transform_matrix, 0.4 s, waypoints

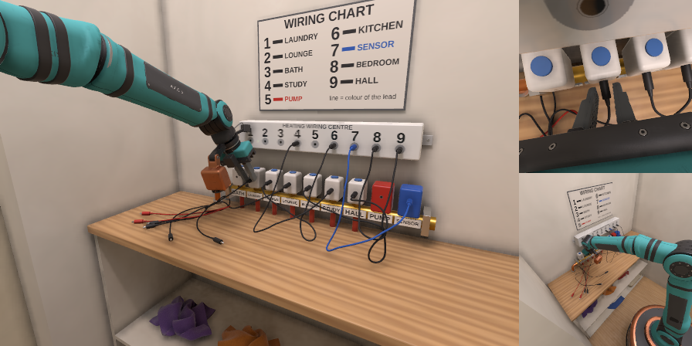R 855 -56 130, 45 -23 -87, -10 -97 21, 22. Camera 80 -456 366, 88 41 -25, 42 -91 -2
matrix: 0.890 -0.101 0.445 0.855 0.005 -0.973 -0.231 -0.056 0.456 0.208 -0.865 0.130; gripper: 0.022

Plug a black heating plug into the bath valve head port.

matrix: 0.886 -0.136 0.443 0.840 -0.027 -0.969 -0.245 -0.053 0.463 0.205 -0.862 0.136
